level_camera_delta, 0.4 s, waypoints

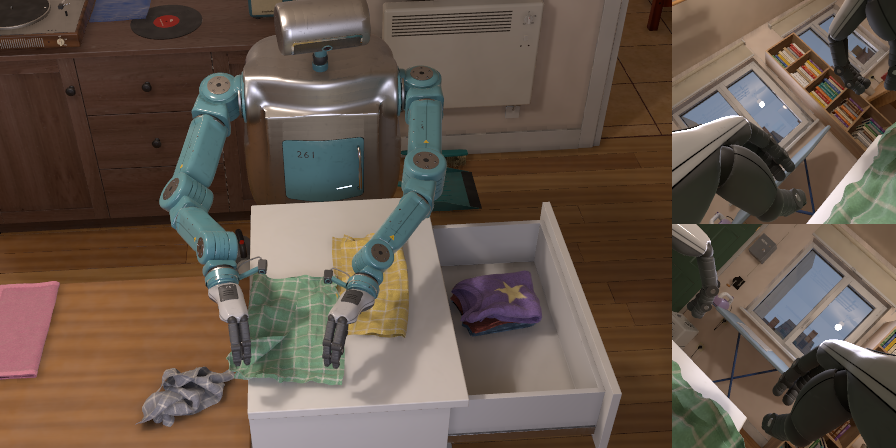R -200 1311 1166, 11 84 -53, 18 -55 -82, 22, tips 15 28 124, 21 65 125, 4 65 125. L -29 1321 1164, -21 74 -64, 23 67 70, 22, tips 15 -28 124, 21 -66 125, 4 -66 125. Base. Camera 1600, -1 65 76, 100 2 0

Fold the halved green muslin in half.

R500498501500500500499t500499499i500501499m500500500 L498500501499499500501t500501500i500500500m500500500 B499500500
